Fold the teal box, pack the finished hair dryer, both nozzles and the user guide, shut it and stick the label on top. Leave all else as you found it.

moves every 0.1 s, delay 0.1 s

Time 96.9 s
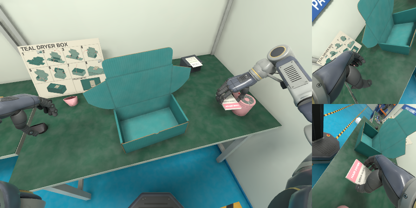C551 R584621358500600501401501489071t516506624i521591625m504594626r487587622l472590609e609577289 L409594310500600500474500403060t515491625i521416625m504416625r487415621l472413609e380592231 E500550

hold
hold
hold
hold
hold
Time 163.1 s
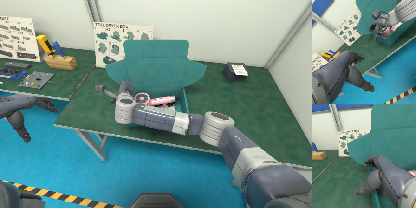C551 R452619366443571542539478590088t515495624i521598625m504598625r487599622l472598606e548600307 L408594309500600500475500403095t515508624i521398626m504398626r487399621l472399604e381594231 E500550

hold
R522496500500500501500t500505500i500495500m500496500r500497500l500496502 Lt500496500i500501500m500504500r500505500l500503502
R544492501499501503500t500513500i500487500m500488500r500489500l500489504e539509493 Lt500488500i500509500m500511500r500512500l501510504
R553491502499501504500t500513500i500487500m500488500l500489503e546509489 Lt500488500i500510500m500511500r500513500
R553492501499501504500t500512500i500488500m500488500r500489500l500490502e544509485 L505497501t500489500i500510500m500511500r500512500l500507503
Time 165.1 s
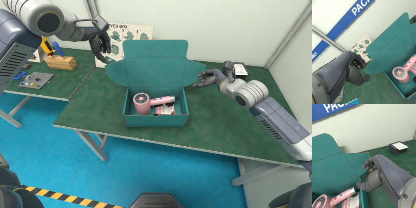C551 R551603371431560540548496588047t515516624i521578625m504579625r487579622l472581609e614595262 L456564366503597523485523404027t515474624i521432625m504432625r487431621l473429609e391559295 E500550

R549492504499501503500e514479484 L531481535505499499500
R541492514499501503500 L531487535505498499500
R531493526499501503500 L531494534
R511496538 L530502532502499500500
R494498542e491490541 L527508529
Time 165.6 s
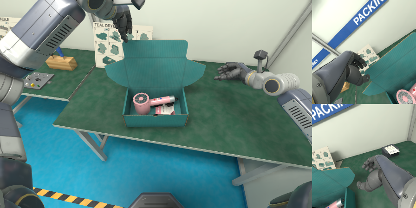C551 R570600383428557540549500587047t515516624i521578625m504579625r487579622l472581609e617586265 L474559386503596529487529405027t515474624i521432625m504432625r487431621l473429609e408553309 E500550

R490499527 L515507517
hold
hold
R498498497
hold
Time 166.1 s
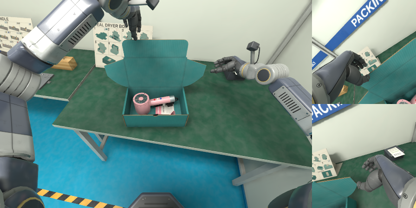C551 R568599390429557541549500587047t515516624i521578625m504579625r487579622l472581609e616584272 L478560390503595530488530405027t515474625i521432625m504432625r487431621l473429609e413553311 E500550

hold
R498501500
R497501500 L499500499
R497500499
hold
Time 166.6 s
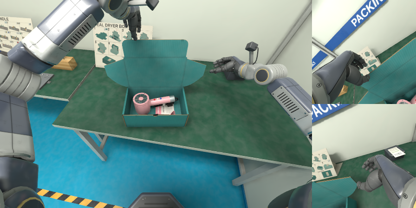C551 R567600390429557541549500587047t515516624i521578625m504579625r487579622l472581609e615584272 L478560390503596529488530405027t515474625i521432625m504432625r487431621l473429609e413553311 E500550

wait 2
Rt500498501i500503501m500497499
R499499499t500490501i498511501m500484491r500492498l501496500
Rt500481501i496517501m501471475r501472482l504477494
Rt500477498i495522498m502470459r502461457l506461477
Rt500482497i496516497m502481463r502472451l505464457
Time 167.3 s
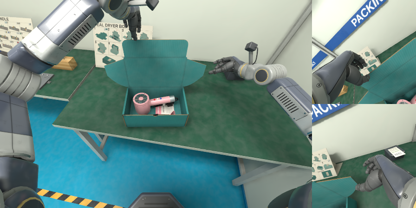C551 R567600390429557541549500587060t515498626i517596626m505550600r488550603l477557603e615584272 L478560390503596529488530405027t515474624i521432625m504432625r487431621l473429609e413553311 E500550

Ri498510497r501490464l502482461
Rt500495499l501497474
Rm500500495l501500492
Rm500501496r501500498l501500498
Rl501500498
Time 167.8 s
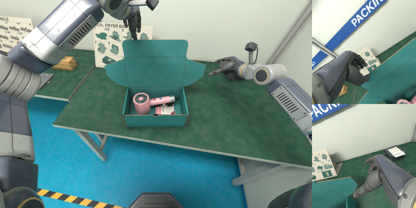C551 R567600390429557541549500587072t515487623i515606623m506543576r490540567l479538562e615584272 L478560390503596529488530405027t515474625i521432625m504432625r487431621l473429609e413553311 E500550

R498499497500499499500t500510502i500488502r500500499
R495500491501493495500t500512501i500481502l500501498
R491501484501488492500t500512501
R490501481501486490500t500511500i500488500
R490501481501485490500t500512500i500488500
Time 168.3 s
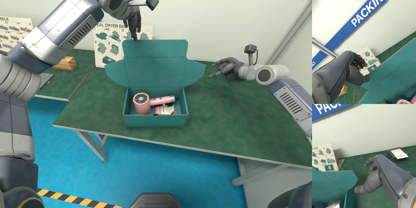C551 R564601384430564531535494593049t515501624i515586625m506544575r490540566l479539560e616584270 L478560390503596529488530405027t515474624i521432625m504432625r487431621l473429609e413553311 E500550

R490501482501485490500t500512500i500495500e502497497
R489502482501485490500t500511500i500495500e501496500
R489502481501485490500t500503500i500495500m500500499e501497500
R489501481501485490500t501512499i501483498m500500497r500501498l500500498
R489501482501485490500t500499500i500499500m500499500r500501500l501500500
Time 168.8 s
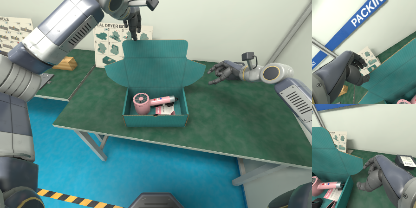C551 R559603373438578511503488599024t515518624i516570625m506544573r490540565l479539559e617583268 L478561390503596529488530405027t515474625i521432625m504432625r487431621l473429609e413553311 E500550

R489501482502485490500t501512498i501491498m500500499r500500499l500500499
R489502481502485490500t500497500i499508501m500500502r500500501l500500501
R489502482501486490500
R487502483501486491500m500500501r500500501e500492506
R485503485501485491500
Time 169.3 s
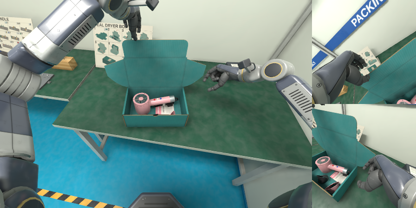C551 R553605363453588498473488595029t515517624i515577626m506544574r490540566l478539560e618581269 L478561390503596529488530405027t515474625i521432625m504432625r487431621l473429609e413553311 E500550

R483505487501485490500
R481506490501485490500
R479506492501486490500
R478507494501486490500
R477508495501485490500e491489523
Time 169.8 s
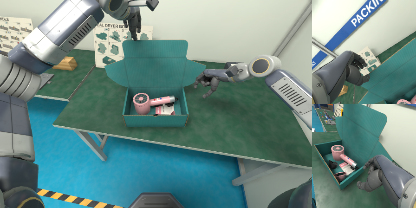C551 R543609358472596489445494584029t515516624i515577626m506544574r490540566l478539560e615577277 L478561390503596529488530405027t515474625i521432625m504432625r487431621l473429609e413553311 E500550

R476508495501485490500
R476508495501486490500
R477509495502486490500
R477509495502486490500
R476508495501486491500
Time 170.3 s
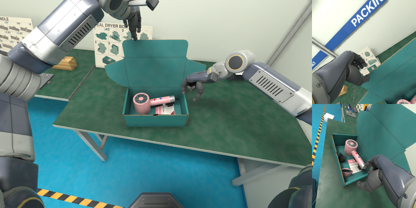C551 R531615356495599487424505565029t515516624i515577626m506544574r490540566l478539560e609572289 L478560390503596529488530405027t515474624i521432625m504432625r487431621l473429609e413553311 E500550

R476508495501485491500e481490524
R477509495501485490500
R477511495502486490500
R478516495502487491500
R483526496501489493500 L500499499
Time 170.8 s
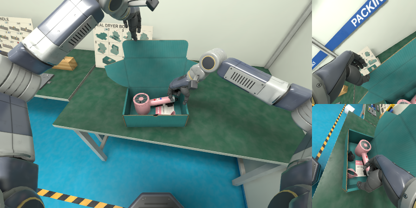C551 R520622354516598491412518543029t515516624i515577626m506544574r490540566l478539560e598569301 L478561390503596529488530405027t515474624i521432625m504432625r487431621l473429609e413553311 E500550

R489536496500493495500e486512509
R495541498e491518503
R499538499e495520499
R500522498e498511499
hold
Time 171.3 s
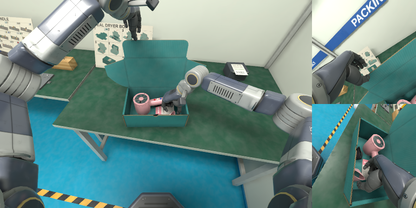C551 R518639353519598491410521539029t515516624i515577626m506544574r490540566l478539560e594576303 L478560390503596529488530405027t515474625i521432625m504432625r487431621l473429609e413553311 E500550

hold
hold
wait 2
R501499499
R501498498
hold
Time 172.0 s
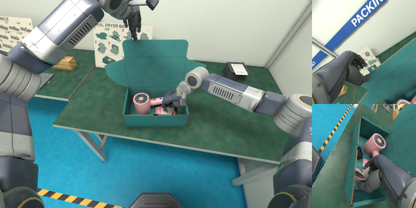C551 R518639353519598491410521539029t515516624i515577626m506544574r490540566l478539560e594576303 L478560390503596529488530405027t515474624i521432625m504432625r487431621l473429609e413553311 E500550

hold
hold
R500512499
R501524499
R500525499500499500500
R500518499
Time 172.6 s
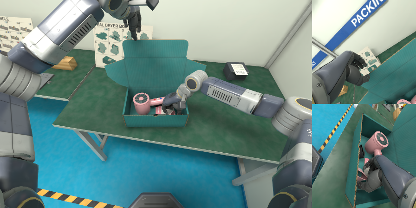C551 R518645353519598491410521539029t515516624i515577626m506544574r490540566l478539560e593580302 L478560390503596529488530405027t515474625i521432625m504432625r487431621l473429609e413553311 E500550

R500509498
R500502499
hold
R500500499
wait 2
Rt500506500i500499500
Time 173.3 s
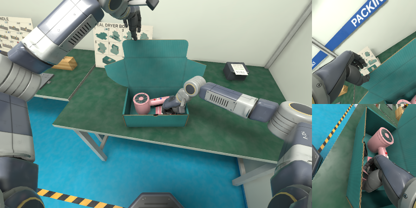C551 R518649353519598491410521539029t515516624i515577626m506544574r490540566l478539560e593582302 L478560390503596529488530405027t515474624i521432625m504432625r487431621l473429609e413553311 E500550

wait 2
Rt500504500
Rt500503500
Rt499500500
Rt500502499i500494499m500500499r500500499l501500499
Rt500506499i500491499m500500497r500500497l501500497
R500499500500502500500i501492499
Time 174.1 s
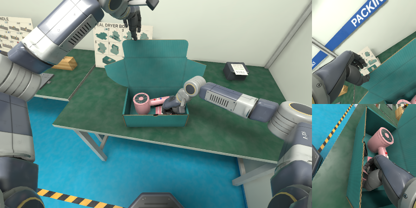C551 R518649353519598491410521539022t515522624i515575625m506543573r490540565l479539559e593582302 L478560390503596529488530405027t515474625i521432625m504432625r487431621l473429609e413553311 E500550

R499498501500506500500t501507499m500500497r500500497
R499498501501510500500t501508499i501494499m500500497r500500497l500500498e500494502
R499500501501514500500m500500497l500500498
R499500501500516500500i500494499m500500497r500500497l500500498
R500500501500517500500m500500497r500500497l501501498
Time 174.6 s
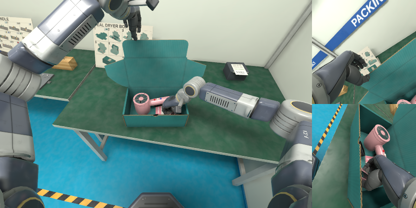C551 R518649354517598489418521554020t515524624i516573625m506544569r490540561l479539555e593580302 L478560390503596529488530405027t515474624i521432625m504432625r487431621l473429609e413553311 E500550

R500500501500517500500
R500500501500516500500m500500497r500501498l500501498
R499500500500512500500
R499500499500506500500
Rm500501499r500501499l500501499
